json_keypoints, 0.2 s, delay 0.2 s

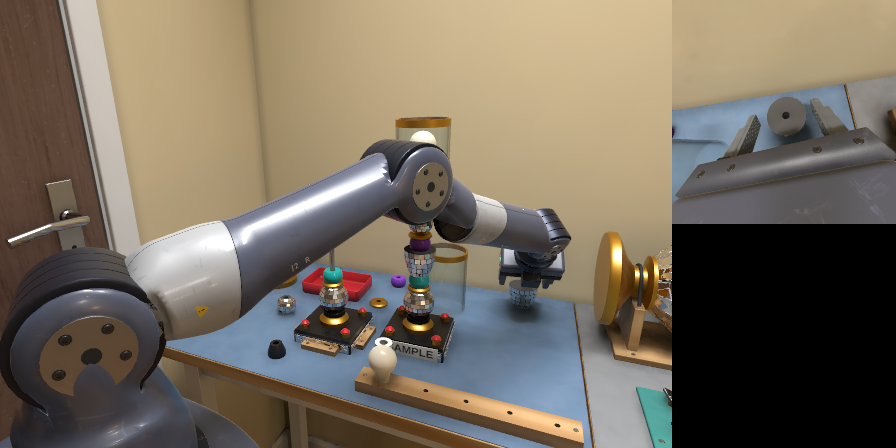R 792 -311 63, 69 12 -71, 18 -98 0, 75. Base. Camera -122 -348 458, 84 45 -29, 46 -89 -4
{"arm": {"points": [708.3, -325.4, 148.4, 783.2, -264.1, 63.1, 800.0, -357.5, 63.5]}, "base": [0.0, 0.0, 0.000]}

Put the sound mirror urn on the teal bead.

{"arm": {"points": [712.7, -324.9, 133.3, 787.9, -263.7, 48.1, 804.7, -357.1, 48.6]}, "base": [-0.2, 0.1, 0.000]}
